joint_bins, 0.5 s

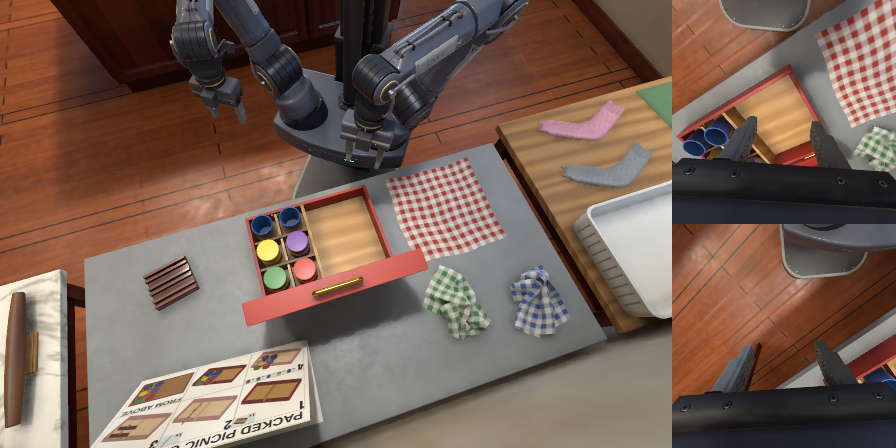R joints -58 -14 -37 112 -27 88 26, 297 -244 1010, 0 0 -100, 0 100 0, 70. L joints -34 -1 -1 106 -20 80 35, 336 139 1033, 12 -1 -99, 1 100 -1, 60. Torso joints 409. Base. Camera 784 226 1730, -35 -13 -93, -31 95 -2

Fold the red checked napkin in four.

128 128 128 128 128 128 128 162 128 120 129 129 138 150 126 140 128 128 128 128
